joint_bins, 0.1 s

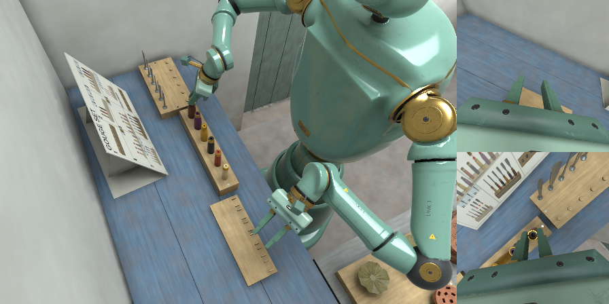R joints 35 58 -53 130 70 -115 -52, 402 -297 904, 37 -21 -91, -51 -86 -1, 18. L joints 45 55 -72 138 37 -113 -54, 438 246 965, 78 19 -60, 25 -97 1, 36. Torso joints 361. Base. Camera 688 425 1814, -28 -45 -85, -89 45 6

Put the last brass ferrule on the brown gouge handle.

127 128 127 127 125 130 127 0 128 128 128 128 128 128 128 83 128 128 128 128
